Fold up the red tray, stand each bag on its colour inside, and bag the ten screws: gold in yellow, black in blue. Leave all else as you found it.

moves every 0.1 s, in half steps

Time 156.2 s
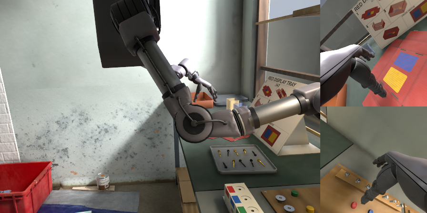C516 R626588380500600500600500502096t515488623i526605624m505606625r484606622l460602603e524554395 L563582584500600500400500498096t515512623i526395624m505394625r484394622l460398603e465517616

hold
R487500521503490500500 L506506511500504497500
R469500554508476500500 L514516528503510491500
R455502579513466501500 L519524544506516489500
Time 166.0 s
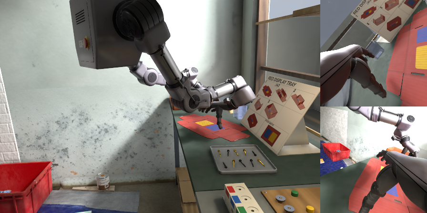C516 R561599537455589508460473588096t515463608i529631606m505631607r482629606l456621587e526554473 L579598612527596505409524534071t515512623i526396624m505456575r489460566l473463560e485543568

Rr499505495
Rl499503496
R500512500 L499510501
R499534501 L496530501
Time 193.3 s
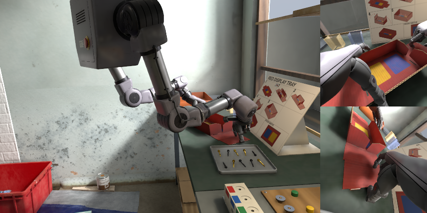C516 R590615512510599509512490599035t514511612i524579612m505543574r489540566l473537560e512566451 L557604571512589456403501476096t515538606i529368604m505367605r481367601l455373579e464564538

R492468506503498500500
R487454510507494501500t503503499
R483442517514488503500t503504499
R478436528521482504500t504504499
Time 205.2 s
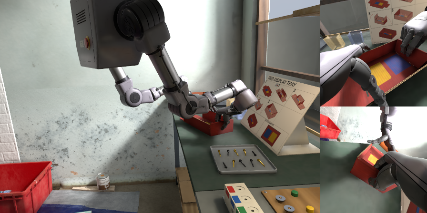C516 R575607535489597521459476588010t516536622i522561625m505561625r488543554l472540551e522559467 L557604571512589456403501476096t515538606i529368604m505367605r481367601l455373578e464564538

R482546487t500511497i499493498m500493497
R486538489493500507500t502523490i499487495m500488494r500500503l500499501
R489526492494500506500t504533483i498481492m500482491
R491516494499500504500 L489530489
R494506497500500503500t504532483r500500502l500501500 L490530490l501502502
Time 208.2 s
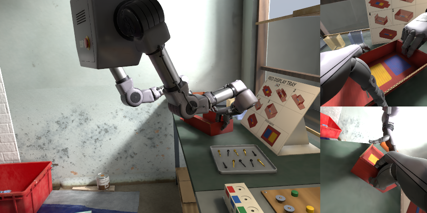C516 R575608534490597521458476588005t516538622i522559625m505558625r488543554l472540551e522559467 L557603572511589455403500476096t512535609i529368605m505367605r481367601l455374581e464564539

R493510496497500503500r500500501 L479448513494504494500l500501500
R496502499t500499500i500501500m500501500r500500499 L485454513499508493500t504503498
R497492500493498504500i500501500m500501500r500500499 L483468506501516487500t507507496
R497484506489498506500t500498500i500503500m500503500 L482476504504522482500t507507496
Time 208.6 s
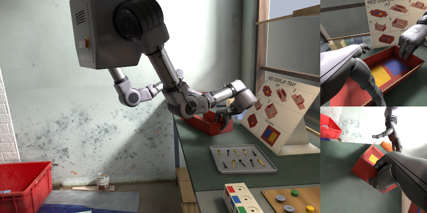C516 R574607534488597520458477588009t516536622i522561625m505560625r488543554l472540551e523559467 L554594574512588454402504482096t512534609i529368605m505367605r481367601l455377584e462565543

R499486510489496503500t500492501i501507500m500508500r500499504l500499502 L482484504506524480500
R496496510490496501500t500487501i501510500m500511500r500497506l501498505 L483490503507522482500
R494500506492496500500t499485501i501512500m500512500r500496507l501497506 L484496502506520483500
R496502504492496500500t499485501i501512500m500512500r500498506l500498505 L484496499504520484500
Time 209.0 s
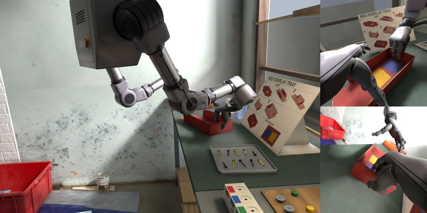C516 R573605536486598512456483588032t516524623i523571625m505571625r489540560l473538555e524556472 L550591574517588456402518499096t515537607i529368605m505367605r481367601l455377584e456565548

R496502507492496500500t499486501i501511500m500511500r500500505l500500504 L482496502506524480500
R496500507492496500500t500487500i501511500m500511500r500501504 L479494502508528477500
R494500506492496500500t500488500i501511500m500511500 L476496502508530474500
R494502506492496500500t500493500 L476496499508530474500
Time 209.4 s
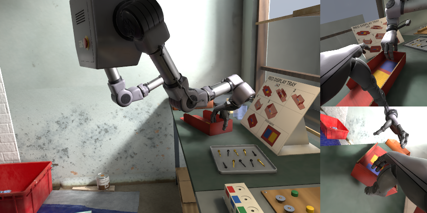C516 R572605537486599506453488588063t515508624i524586625m505585625r489540565l473538559e524554475 L546590575522588457407533519096t515537607i529368605m505367605r481367601l455377584e450565554

R497502509492496500500 L477496500507530476500
R497500509492496500500 L479494502507530476500
R496500507493496499500 L477494503508530474500
R494500506493496499500 L476494502510530476500
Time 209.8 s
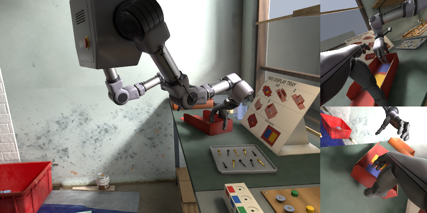C516 R571605538486599500451493587070t515504624i524589625m505589625r489540566l473538559e525552478 L542588575529586457421547540096t515537607i529368605m505367605r481367601l455377584e445564561

R494502506492496500500 L476496502508530477500
R497502509492496500500 L479494502507530476500
R499502507492496500500 L479494502508530474500
R497504506493496499500 L479496502508528477500
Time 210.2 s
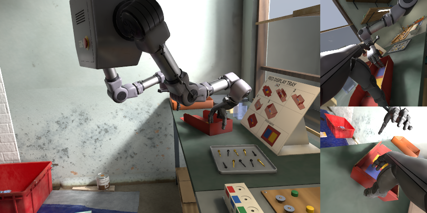C516 R571605539486599494448498586070t515504624i524589625m505589625r489540566l473538559e525550482 L537587575534583456441555559096t515537607i529368605m505367605r481367601l455377584e443562566

R497524503493498499500 L486498500504518487500
R497544503494500497500 L494500500501508496500
R496552499
R494544497499500499500
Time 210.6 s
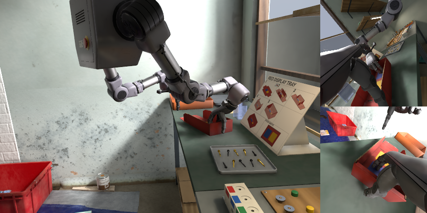C516 R570612540487599490447502585070t515504624i524589625m505588624r489540566l473538559e526548483 L536587575536582455450557565096t515537607i529368605m505367605r481367601l455377584e443561568

R494534494
Rm500503503
Rm500505505
Ri500500501m500506506
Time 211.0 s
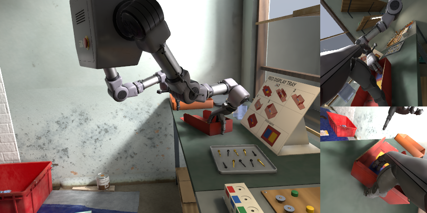C516 R570613540487599493447499585069t515504624i524589625m505586621r489540566l473538559e526548483 L536587575536582455450557564096t515537607i529368605m505367605r481367601l455377584e443561568

Rm500507506
Ri500501501m500508507
L500498500
Rm500510506 L501498501
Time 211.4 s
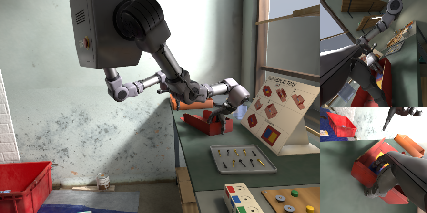C516 R570612540487599494446498584069t515504624i524590626m505586623r489540566l473538559e526548482 L536586575536582455450557564096t515537607i529368605m505367605r481367601l455377584e443561568

Rm500511506
Ri500499499
hold
Rm500511504
Rm500512504 Lt500500499i500501501m500501501
Lt500496504i499507507m500515507r501509506l500499498
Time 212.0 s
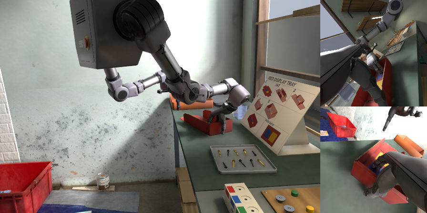C516 R570612540487599494446498584069t515504624i524589625m505586624r489540566l473538559e526549482 L536586575536582455450557564096t515537607i529368605m505367605r481367601l455377584e444561568

Rm500513504 Lt500486511i498516515m500557505r504546513l504518515
Lt500480514i498520516m500580481r507582491l513560517
Rm500513504 Lt500480511i498521512m500566462r506577461l517581488
Lr503542458l512561461
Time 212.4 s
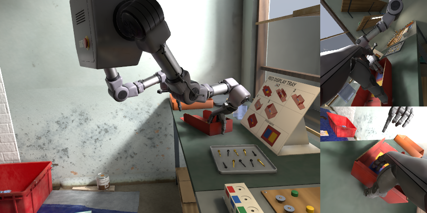C516 R570612540487599494446498584069t515504624i524589625m505587624r489540566l473538559e526549482 L536586575536582455450557564085t515518621i527389622m505448591r488449594l469438600e444561568

Rm500513504 Lr501511476
Rm500514503 Li500502501m500502495r500502493
Lr500501494l500501494
Ll500500496
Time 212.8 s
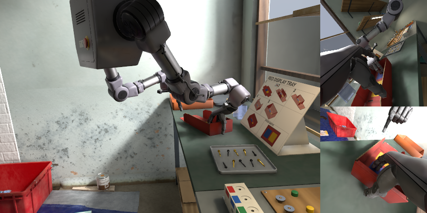C516 R570612540487599494446498584069t515504624i524589625m505588624r489540566l473538559e526549482 L536586575536582455450558564072t515512623i526395624m505456574r489460569l473463563e444561568

Rm500514504
L497508503
L496540504l500500499
L503566508500502500500
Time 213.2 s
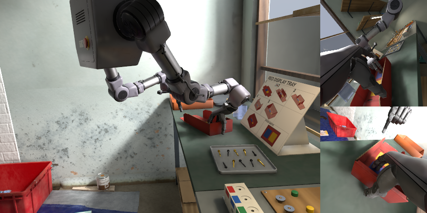C516 R570612540487599494446498584069t515504624i524589625m505588624r489540566l473538559e526549482 L536589575536582455450558564072t515512623i526395625m505456574r489460566l473463560e444561568

L524556518
L551524525
L568502517499500499500
L572496495494500497500
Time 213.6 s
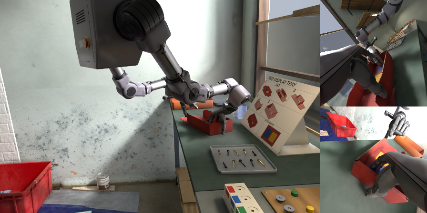C516 R570612540487599494446498584069t515504624i524589625m505588624r489540566l473538559e526549482 L543597579536581454450558564072t516512623i526395625m505456574r489460566l473463559e457558569

L563494467493500496500t498500500
L548494446493500493500t498499500
L519498435491500492500
L497500435493500493500t499497501
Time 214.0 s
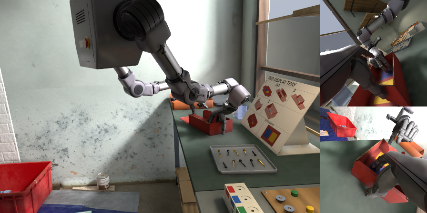C516 R570612540487599494446498584069t515504624i524589625m505588624r489540566l473538559e526549482 L556595569539577449453564561073t515514622i526395625m505456574r489460566l473463559e465557564

L480502441493500496500t500497501
L474502458t500497501
L480500478t501497501
L493488496
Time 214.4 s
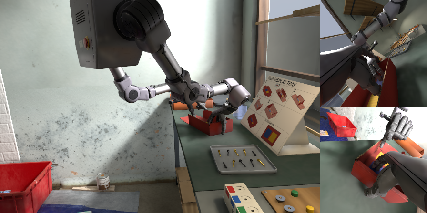C516 R570612540487599494446498584069t515504624i524589625m505588624r489540566l473538559e527549482 L553595560541574447455567559071t512512623i526395625m505456574r489460566l473463559e459562557

L504458507500498500500t504498501
L516436521501496501500t503500500
L534446548503486503500
L550476569503474506500t500502500
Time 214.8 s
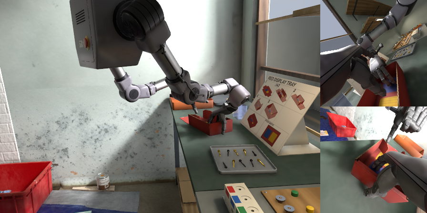C516 R570612540487599494446498584069t515504624i524589625m505588624r489540566l473538559e526549482 L557585564542575449452566558070t516510623i526395625m505456574r489460566l473463559e461561559

L559496583503468506500
L564504589506464506500
L566506590507462507500
L564508589507462507500
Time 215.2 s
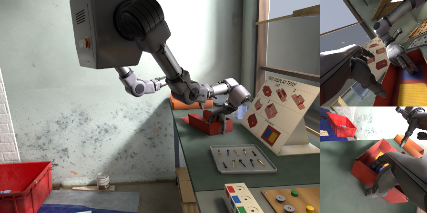C516 R570612540487599494446498584069t515504624i524589625m505588624r489540566l473538559e526549482 L570585582549579462436562546071t515512623i526395625m505456574r489460566l473463559e468555566

L564510586507464507500
L556518575507468507500
L536546549504478504500
L507568521
